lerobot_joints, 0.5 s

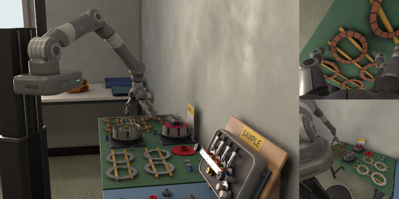R joints -85 65 -24 83 22 46 54, 285 575 36, 0 0 -100, 94 -34 1, 149, tips 0 -87 176, 30 125 157, 0 85 178, -30 125 157. Torso joints 929. Base. Camera 1012 -1365 594, -31 93 -22, 95 32 -1
{"j1.pos": -84.7, "j2.pos": 65.0, "j3.pos": -23.6, "j4.pos": 83.1, "j5.pos": 22.5, "j6.pos": 45.8, "j7.pos": 54.4, "grip.pos": 98, "thumb_x.pos": 0.0, "thumb_y.pos": -87.5, "thumb_z.pos": 175.5, "index_x.pos": 30.3, "index_y.pos": 124.8, "index_z.pos": 156.7, "middle_x.pos": 0.0, "middle_y.pos": 85.1, "middle_z.pos": 178.1, "ring_x.pos": -30.3, "ring_y.pos": 124.5, "ring_z.pos": 156.9, "t1.pos": 929.4, "forward.pos": 0.0, "left.pos": 0.0, "turn_left.pos": 0.0}

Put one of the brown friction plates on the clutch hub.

{"j1.pos": -84.2, "j2.pos": 66.7, "j3.pos": -23.0, "j4.pos": 82.1, "j5.pos": 23.1, "j6.pos": 44.6, "j7.pos": 54.6, "grip.pos": 98, "thumb_x.pos": 0.0, "thumb_y.pos": -87.3, "thumb_z.pos": 175.6, "index_x.pos": 30.3, "index_y.pos": 124.9, "index_z.pos": 156.6, "middle_x.pos": 0.0, "middle_y.pos": 85.0, "middle_z.pos": 178.2, "ring_x.pos": -30.3, "ring_y.pos": 124.3, "ring_z.pos": 156.7, "t1.pos": 929.5, "forward.pos": 0.0, "left.pos": 0.0, "turn_left.pos": 0.0}
